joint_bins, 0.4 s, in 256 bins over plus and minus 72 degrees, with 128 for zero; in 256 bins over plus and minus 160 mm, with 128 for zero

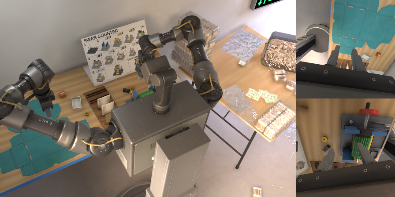R joints 103 25 -117 107 -67 5 61, 502 -199 142, 0 -1 -100, -95 -31 0, 62. L joints 139 53 -126 127 -78 25 66, 409 369 312, 0 0 -100, 100 -3 0, 32. Torso joints 744. Base. Camera -602 486 1557, 54 -35 -77, -49 -87 5

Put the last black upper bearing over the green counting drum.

118 107 119 90 139 136 77 144 128 128 128 128 128 128 128 75 129 128 128 128
